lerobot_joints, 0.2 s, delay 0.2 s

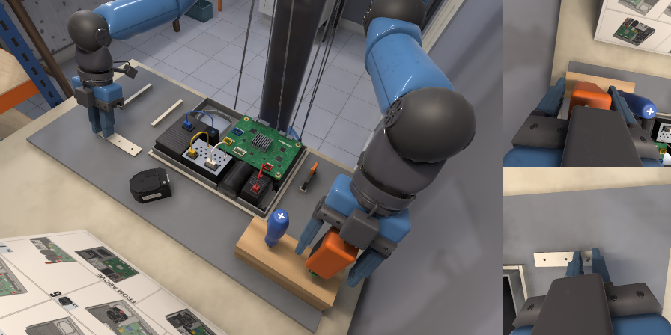R joints 11 12 83 3 -75 -9, 581 -305 41, 34 -1 -94, -4 -100 0, 20. L joints 6 37 67 7 -81 -16, 733 257 179, 40 -7 -91, -18 -98 0, 72. Torso joints 804. Camera 888 158 564, -55 -13 -82, -35 93 9
{"right_j1.pos": 11.5, "right_j2.pos": 12.4, "right_j3.pos": 82.6, "right_j4.pos": 3.3, "right_j5.pos": -75.3, "right_j6.pos": -9.3, "right_grip.pos": 21, "left_j1.pos": 5.8, "left_j2.pos": 37.4, "left_j3.pos": 66.7, "left_j4.pos": 6.6, "left_j5.pos": -81.0, "left_j6.pos": -15.8, "left_grip.pos": 77, "t1.pos": 803.7}

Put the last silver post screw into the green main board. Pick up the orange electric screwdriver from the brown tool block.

{"right_j1.pos": 11.3, "right_j2.pos": 12.1, "right_j3.pos": 82.2, "right_j4.pos": 3.1, "right_j5.pos": -74.7, "right_j6.pos": -9.2, "right_grip.pos": 21, "left_j1.pos": 5.8, "left_j2.pos": 37.4, "left_j3.pos": 66.6, "left_j4.pos": 6.6, "left_j5.pos": -81.0, "left_j6.pos": -15.8, "left_grip.pos": 77, "t1.pos": 803.6}
